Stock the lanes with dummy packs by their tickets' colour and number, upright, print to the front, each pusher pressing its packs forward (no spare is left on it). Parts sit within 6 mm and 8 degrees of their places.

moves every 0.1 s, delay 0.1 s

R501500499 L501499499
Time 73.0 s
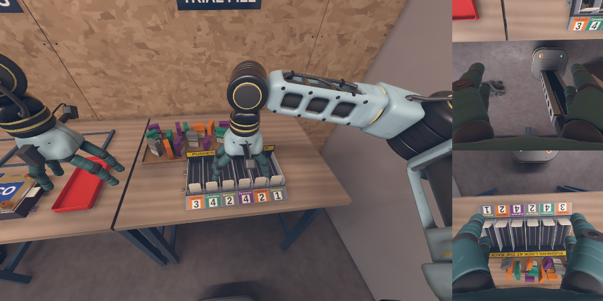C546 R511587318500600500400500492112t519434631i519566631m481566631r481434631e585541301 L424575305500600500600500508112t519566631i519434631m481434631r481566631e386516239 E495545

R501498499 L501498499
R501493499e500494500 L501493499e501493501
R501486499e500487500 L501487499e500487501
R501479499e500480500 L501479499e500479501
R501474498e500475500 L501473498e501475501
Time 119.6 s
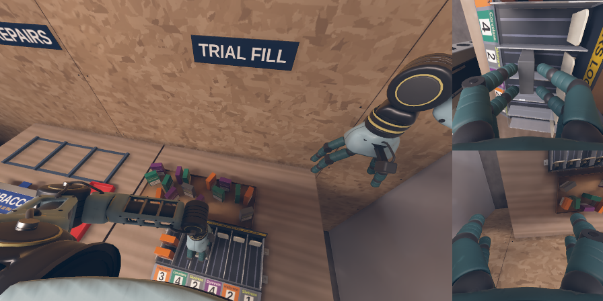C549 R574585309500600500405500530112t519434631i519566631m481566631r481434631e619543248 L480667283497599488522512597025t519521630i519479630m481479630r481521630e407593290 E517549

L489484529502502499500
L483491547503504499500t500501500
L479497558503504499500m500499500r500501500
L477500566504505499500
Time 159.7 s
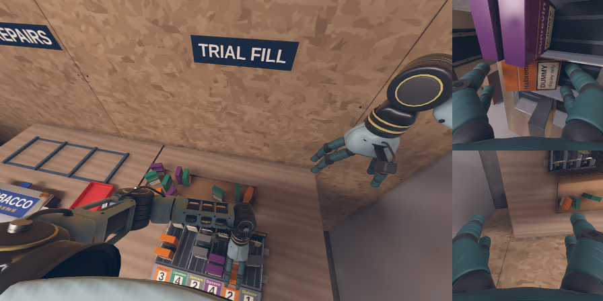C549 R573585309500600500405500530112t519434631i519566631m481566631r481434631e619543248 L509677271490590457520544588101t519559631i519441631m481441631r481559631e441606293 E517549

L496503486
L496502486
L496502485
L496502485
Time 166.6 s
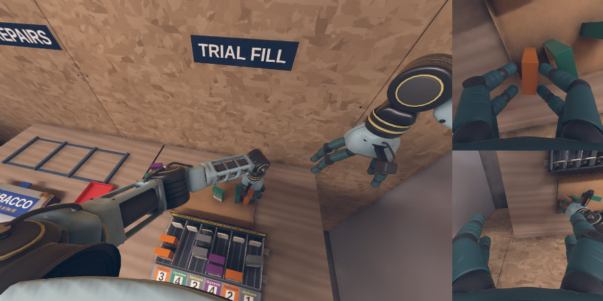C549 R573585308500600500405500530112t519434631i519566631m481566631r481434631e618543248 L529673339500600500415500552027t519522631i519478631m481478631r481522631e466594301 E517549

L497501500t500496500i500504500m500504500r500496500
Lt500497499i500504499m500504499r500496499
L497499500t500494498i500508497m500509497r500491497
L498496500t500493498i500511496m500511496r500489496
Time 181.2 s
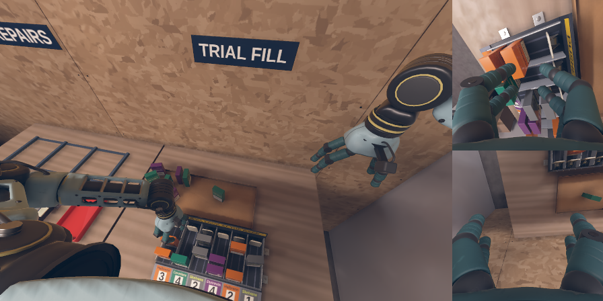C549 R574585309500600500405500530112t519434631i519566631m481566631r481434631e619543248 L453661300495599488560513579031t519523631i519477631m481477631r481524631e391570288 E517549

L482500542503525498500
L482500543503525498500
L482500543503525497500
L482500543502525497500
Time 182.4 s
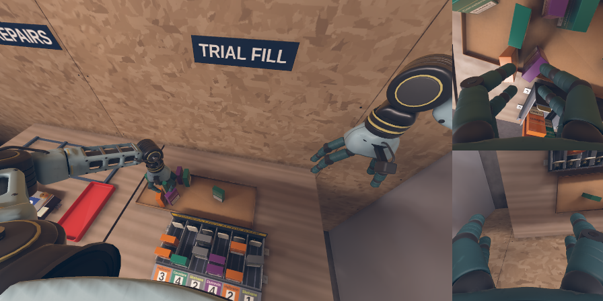C549 R574585309500600500405500530112t519434631i519566631m481566631r481434631e619543248 L436662343498600497600502507031t519523631i519477631m481477631r481524631e394568292 E517549

L486507533502520498500
L489510524502515499500
L494512514501509499500
L497510506
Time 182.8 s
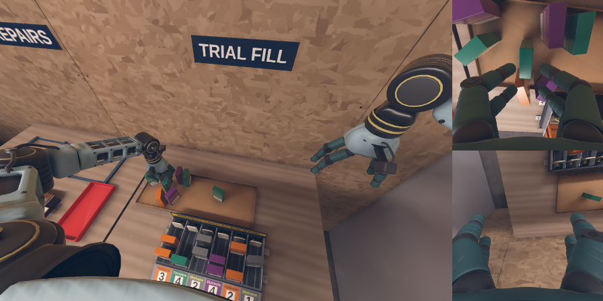C549 R574585309500600500405500530112t519434631i519566631m481566631r481434631e619543248 L431665354500600499599500485031t519523631i519477631m481477631r481524631e398571296 E517549

L499506501501502500500
hold
hold
hold
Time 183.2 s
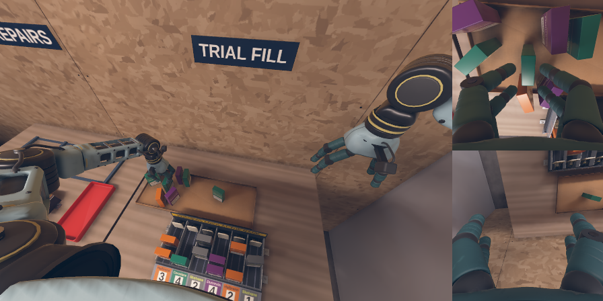C549 R574585309500600500405500530112t519434631i519566631m481566631r481434631e619543248 L430667355500600500598500482031t519523631i519477631m481477631r481524631e399572297 E517549

hold
hold
L501499498
L502499498
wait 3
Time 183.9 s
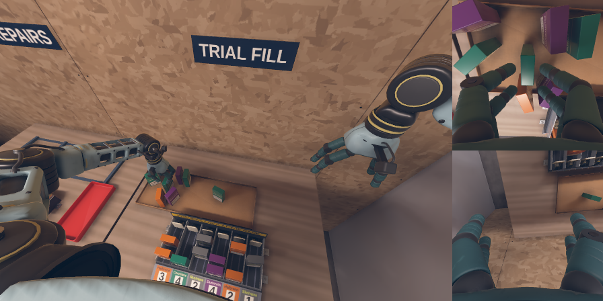C549 R574585309500600500405500530112t519434631i519566631m481566631r481434631e619543248 L431667355500600500598500482031t519523631i519477631m481477631r481524631e399572297 E517549

hold
L500504501500501500500
L499509502500503500500
L499515502
L500516501t500496500i500504500m500505500r500496500
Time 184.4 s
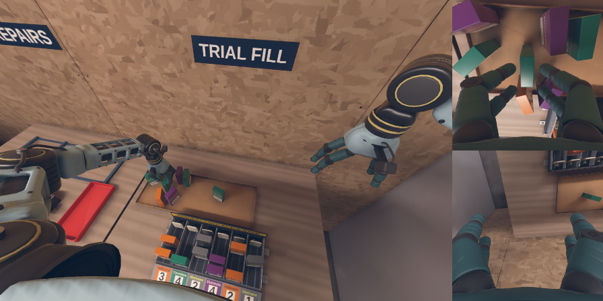C549 R574585309500600500405500530112t519434631i519566631m481566631r481434631e619543248 L431668356500600500598500481031t519523631i519477631m481477631r481524631e400573297 E517549

L501513500
L500507499t500496500
Lt500496500i500504500m500503500r500496500
Lt500499500i500502500m500503500r500498500
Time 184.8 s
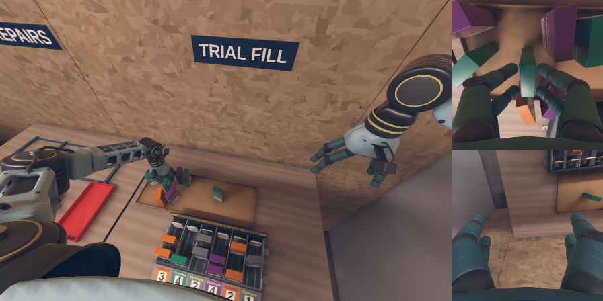C549 R574585309500600500405500530112t519434631i519566631m481566631r481434631e619543248 L431673356500600500598499480023t519519631i519480631m481481631r481520631e402576298 E517549

L500495498t500496499i500507498m500508498r500493498
L500489499t500493498i500511497m500512496r500489497
L500476499
L501462499t500494498i500509497r500490497
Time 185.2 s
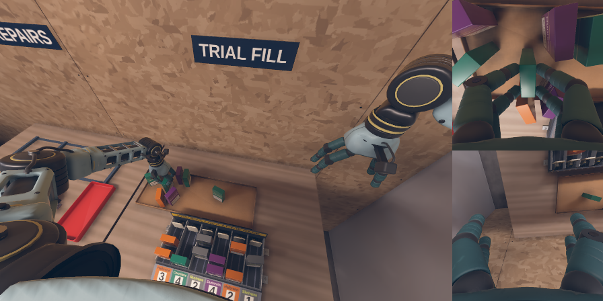C549 R574585309500600500405500530112t519434631i519566631m481566631r481434631e619543248 L430671356500600500598500480018t519517631i519483630m481484631r481518630e401574298 E517549

L501447498
L501438497
L503441492500497501500
L506450486499492501500
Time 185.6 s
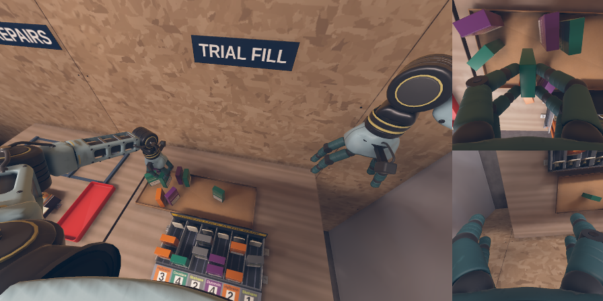C549 R574585309500600500405500530112t519434631i519566631m481566631r481434631e619543248 L431657356500600501598500480017t519517630i519483630m481484631r481517630e396568295 E517549

L511468477498486502500
L515482470498481502500
L518494464498477502500
L519499461498476502500
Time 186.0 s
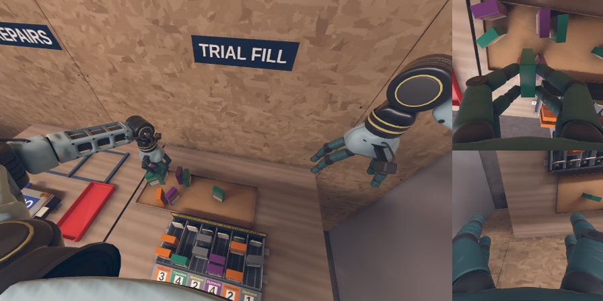C549 R574585309500600500405500530112t519434631i519566631m481566631r481434631e619543248 L434643348498600500600502496017t519517630i519483630m481484631r481517630e391563290 E517549

L519500459497475502500
L519500459497475502500
L519501459498475503500
L519501460498475503500
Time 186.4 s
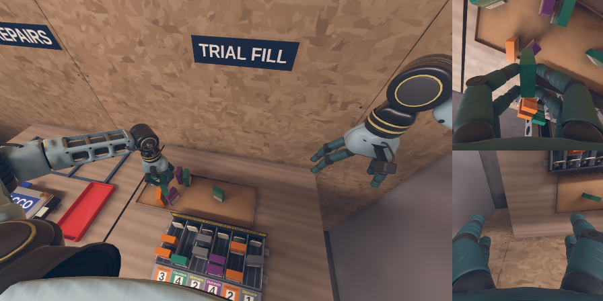C549 R574585309500600500405500530112t519434631i519566631m481566631r481434631e619543248 L440644337496600497598504521017t519517630i519483630m481484631r481517630e390562289 E517549

L519501460498475503500
L519500460498475502500
L519501460498475502500
L519500460498475502500
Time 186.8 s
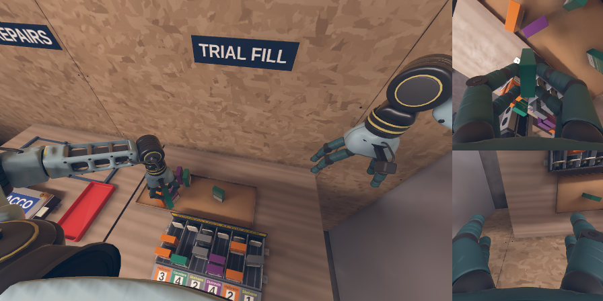C549 R574585309500600500405500530112t519434631i519566631m481566631r481434631e619543248 L447644322494600493585508552017t519517630i519483630m481484631r481517630e389563287 E517549

L519501460498475502500e502502503
L519500460497474502500
L519500461498474503500
L519500461498475503500
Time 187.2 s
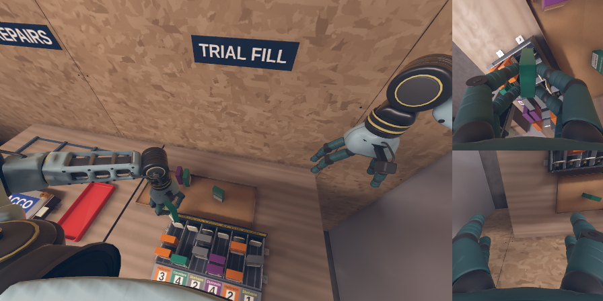C549 R574585309500600500405500530112t519434631i519566631m481566631r481434631e619543248 L452644310494599490569511572017t519517630i519483630m481484631r481517630e389563288 E517549

L519501460498475503500
L519501460498475502500
L518501461498476502500
L516501465498478502500
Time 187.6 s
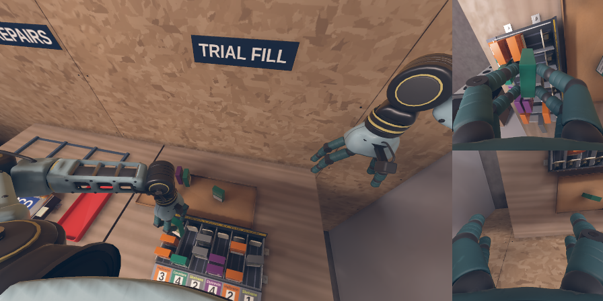C549 R574585309500600500405500530112t519434631i519566631m481566631r481434631e619543248 L459645295495599486541515590017t519517630i519483630m481484631r481517630e391567290 E517549

L512500472498483502500
L509500481499488501500
L505500489499493500500
L502500495
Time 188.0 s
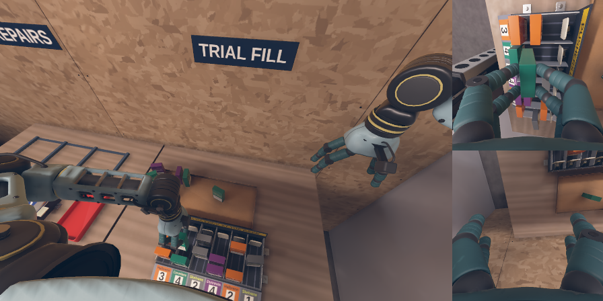C549 R574585309500600500405500530112t519434631i519566631m481566631r481434631e619543248 L464645287496599484523517596017t519517630i519483630m481484631r481517630e393569291 E517549

hold
hold
hold
hold
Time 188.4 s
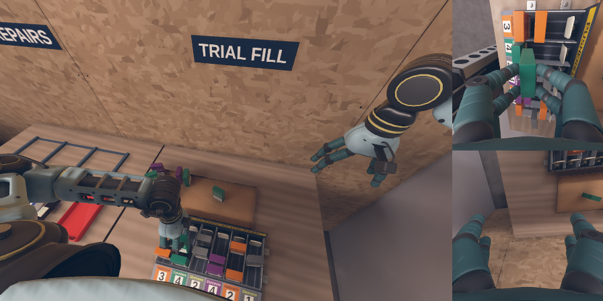C549 R574585309500600500405500530112t519434631i519566631m481566631r481434631e619543248 L464645286496598483521517596017t519517630i519483630m481484631r481517630e393569290 E517549

hold
hold
L499500499
hold
hold
L500500499
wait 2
L500504499
L500510499
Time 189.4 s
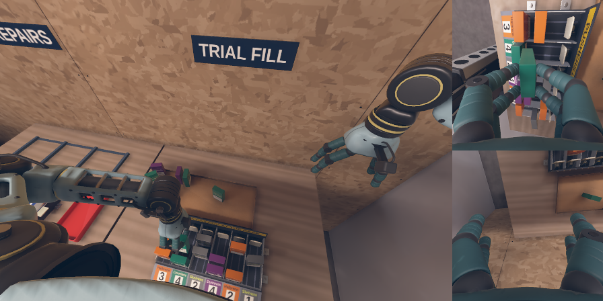C549 R574585309500600500405500530112t519434631i519566631m481566631r481434631e619543248 L464645286496598483521517596017t519517630i519483630m481484631r481517630e392569290 E517549

L500522499
L501532499
L500541499
L500544499
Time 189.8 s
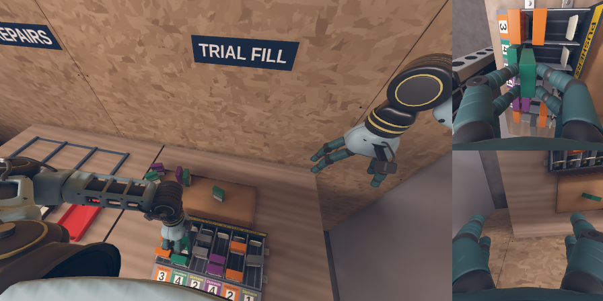C549 R574585309500600500405500530112t519434631i519566631m481566631r481434631e619543248 L464655286496598483521518596017t519517630i519483630m481484631r481517630e395574291 E517549

L500540499e511516504
L500534499e510513504
L500523499
L500514499t500496499i500506498m500507498r500493498
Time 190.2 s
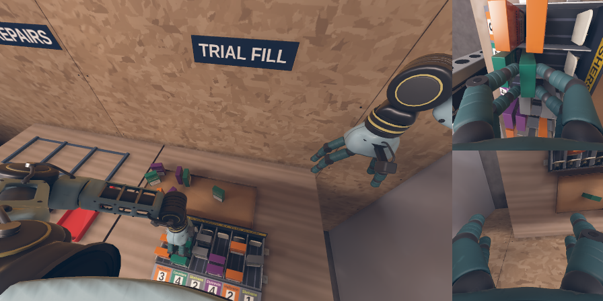C549 R574585309500600500405500530112t519434631i519566631m481566631r481434631e619543248 L464667286496598483521518596017t519517630i519483630m481484631r481517630e397578292 E517549

Lt500499499i500502499m500502499r500498499
L500502500t500501500i500499500m500499500r500501500
Lt500503500i500497500m500497500r500503500
L500500500t500503500i500497500m500497500r500503500
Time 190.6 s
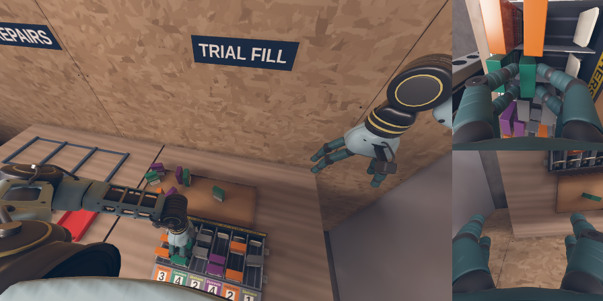C549 R574585309500600500405500530112t519434631i519566631m481566631r481434631e619543248 L464669286496598483521517596020t519518630i519482630m481483631r481519631e398579292 E517549

L500497499r500503500
L500493498t500502500i500498500m500497500r500501500
L500486499r500501500
L501481501501501500500t500503500i500497500m500496500r500502500
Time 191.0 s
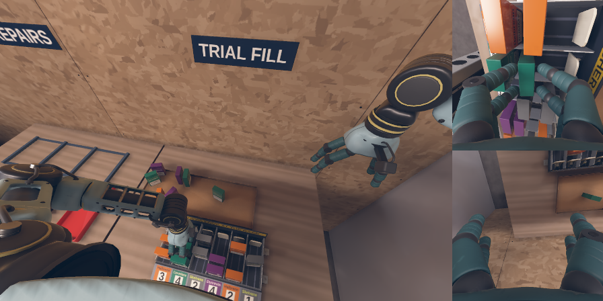C549 R574585309500600500405500530112t519434631i519566631m481566631r481434631e619543248 L464668286496598483521517596026t519521630i519479631m481479631r481521631e398579292 E517549

L507480511501502500500
L513483523502504499500
L522490540503507499500
L528495552504509498500
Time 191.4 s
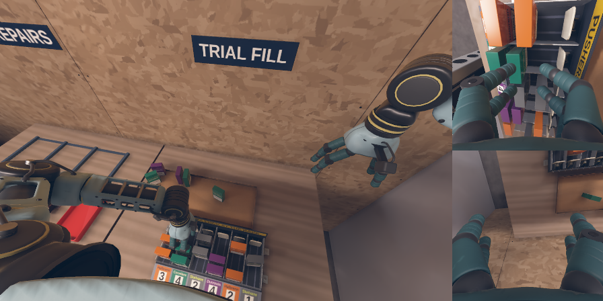C549 R574585309500600500405500530112t519434631i519566631m481566631r481434631e619543249 L467662291497599485524516596031t519523630i519477631m481476631r481523631e398577293 E517549

L532499560505509498500
L533500562506510498500e534506525
L533500562506510498500
L533500563507510498500
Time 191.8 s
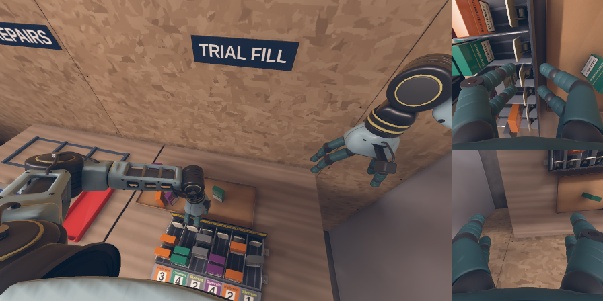C549 R574585309500600500405500530112t519434631i519566631m481566631r481434631e619543248 L477662311497599490535511593031t519524630i519477631m481476631r481523631e407580300 E517549

L533501563506510498500
L532502561506509497500
L528506554506508498500
L522510543505507498500
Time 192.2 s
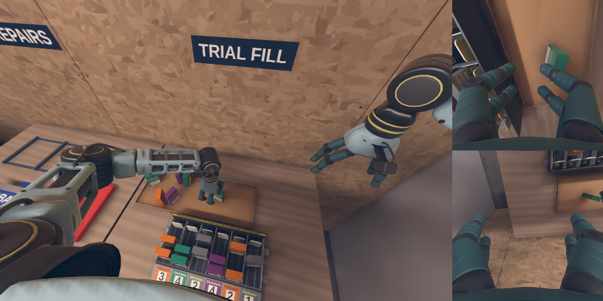C549 R573585309500600500405500530112t519434631i519566631m481566631r481434631e619543248 L488662333499600496545505589031t519524630i519477631m481476631r481523631e420582308 E517549

L514512528
L506512514503503499500
L502508505
hold
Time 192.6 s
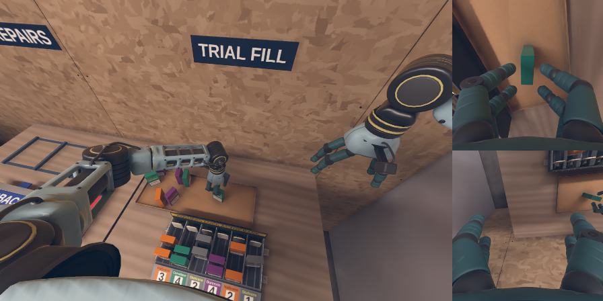C549 R573585308500600500405500530112t519434631i519566631m481566631r481434631e619543248 L493666342500600499550501586031t519524630i519477631m481476631r481523631e429583310 E517549

L499501499
hold
hold
hold
L499505498
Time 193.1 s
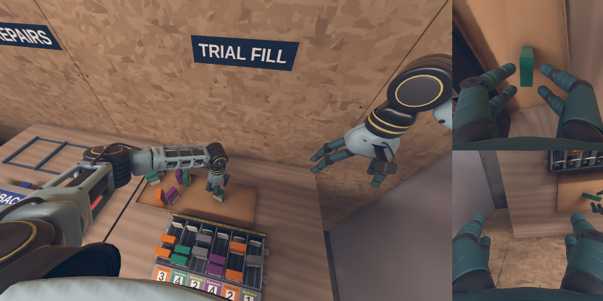C549 R573585309500600500405500530112t519434631i519566631m481566631r481434631e619543248 L493667342500600500550500586031t519524630i519477631m481476631r481523631e430584310 E517549

L498510498
L498516497
L499517498t500496500i500504500m500505500r500496500
L500513498
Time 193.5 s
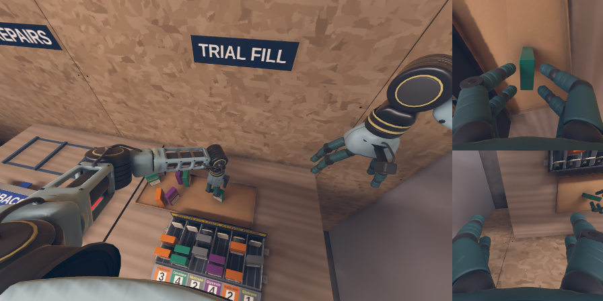C549 R573585308500600500405500530112t519434631i519566631m481566631r481434631e619543248 L493670342500600500550500586031t519524630i519477631m481476631r481523631e430585309 E517549

L500507499
Lt500496500i500504500m500504500r500496500
Lt500499500i500502500m500503499
L499496499t500496499i500507498m500508498r500492498
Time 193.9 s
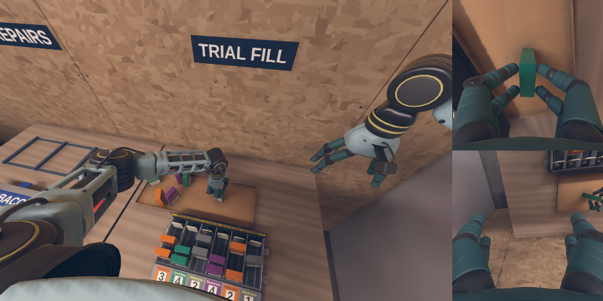C549 R573585308500600500405500530112t519434631i519566631m481566631r481434631e619543248 L493673342500600500550500586023t519519630i519481631m481481631r481519631e431586309 E517549

L499490499t500501500i500501500m500501500r500499500
L499476499t500497500i500505499m500505499r500495499
L499462499t500494499i500509498m500510497r500490497
L500448499t500493498i500509497m500511496r500489496
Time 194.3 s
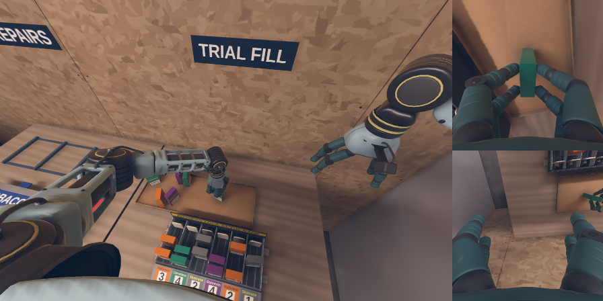C549 R573585308500600500405500530112t519434631i519566631m481566631r481434631e619543248 L493670342500600500550500586020t519519631i519482630m481482631r481518631e430585309 E517549

L498439497
L494442489499499500500
L489451479497497501500i500509497
L480468464496494502500e473485495
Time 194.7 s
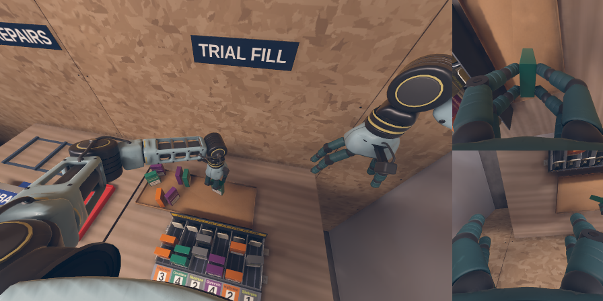C549 R573585308500600500405500530112t519434631i519566631m481566631r481434631e619543248 L492650340500600501550499587017t519517630i519483630m481483631r481517631e422577310 E517549

L473483452494491502500
L467495442494489502500
L464500437493488502500
L463502435493488503500
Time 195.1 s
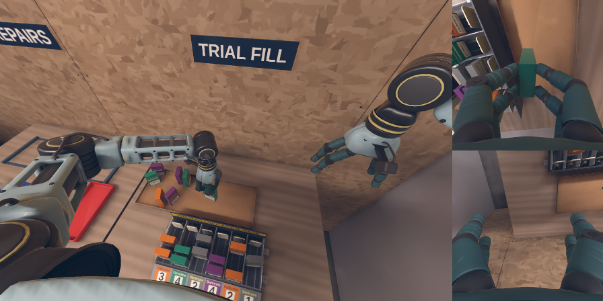C549 R573585308500600500405500530112t519434631i519566631m481566631r481434631e619543248 L485644327499600496542504591017t519517630i519483630m481483631r481517631e413574307 E517549

L463503435492488503500
L466503437492489503500
L469502443493490503500
L475501455495492502500
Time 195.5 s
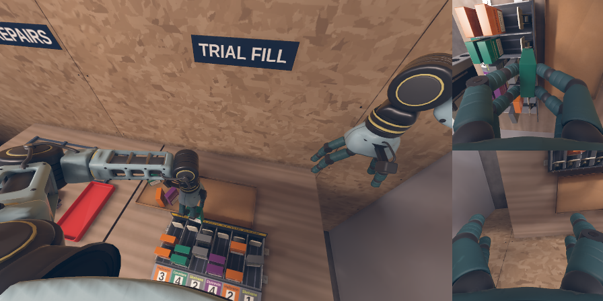C549 R574585309500600500405500530112t519434631i519566631m481566631r481434631e619543248 L473644306497599489529512595017t519517630i519483630m481483631r481517631e401572299 E517549

L482501468496494502500
L490501481
hold
hold
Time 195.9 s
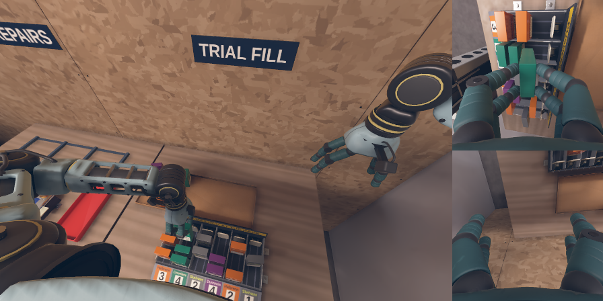C549 R574585309500600500405500530112t519434631i519566631m481566631r481434631e619543249 L466645294496599484521517596017t519517630i519483630m481483631r481517631e395570293 E517549

hold
hold
hold
L500504499
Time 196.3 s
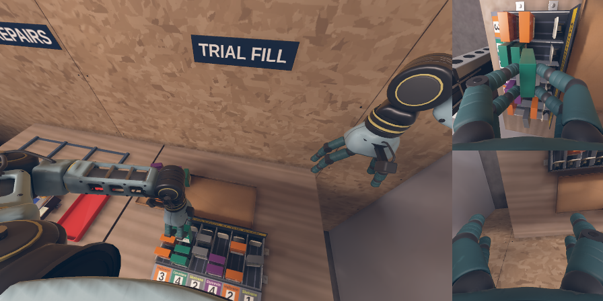C549 R574585309500600500405500530112t519434631i519566631m481566631r481434631e619543248 L465645293496598483521517596017t519517630i519483630m481483631r481517631e395570293 E517549

L500510499
L500522499
L500532500
L500541499e509514504
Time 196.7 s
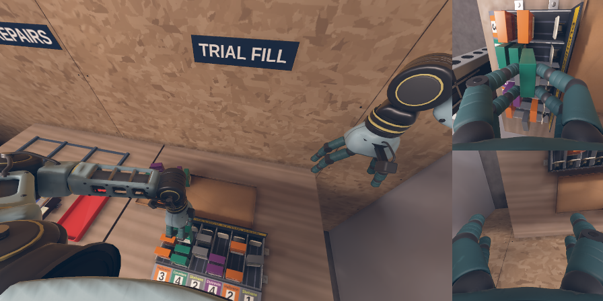C549 R574585309500600500405500530112t519434631i519566631m481566631r481434631e619543248 L465649294496598483521518596017t519517630i519483630m481483631r481517631e395571293 E517549

L500544499e510515504
L500541499
L499534499
L500523499
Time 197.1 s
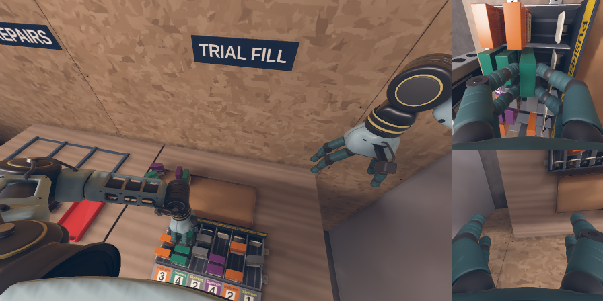C549 R574585309500600500405500530112t519434631i519566631m481566631r481434631e619543248 L466664294496598483521518596017t519517630i519483630m481483631r481517631e399577294 E517549

L500514499t500496499i500507498m500508498r500493498
Lt500499499i500502499m500503499r500498499
L500502500t500501500i500499500m500499500r500501500
Lt500503500i500497500m500497500r500503500
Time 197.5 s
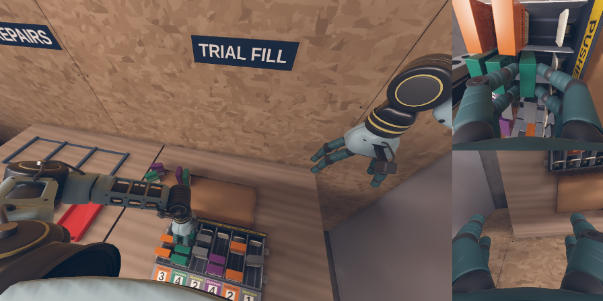C549 R574585309500600500405500530112t519434631i519566631m481566631r481434631e619543248 L465669294496598483521518596019t519518630i519483631m481483631r481517631e400579294 E517549

L500499500t500503500i500497500m500497500r500503500
L500497499
L500493499i500498500m500498500r500502500
L499486498t500501500i500498500m500498500r500502500
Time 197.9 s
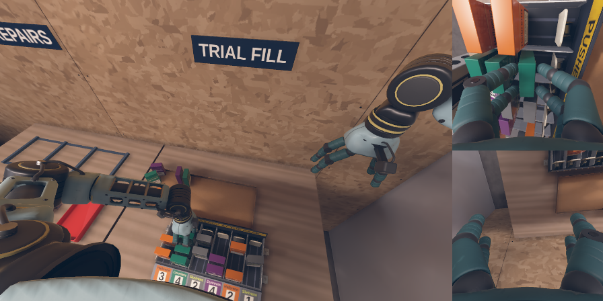C549 R574585309500600500405500530112t519434631i519566631m481566631r481434631e619543248 L466669294496598483521517596025t519521630i519480631m481480631r481520631e400579294 E517549

L499481500500502499500
L497480506501506499500
L497483515501510499500
L495489527501516499500
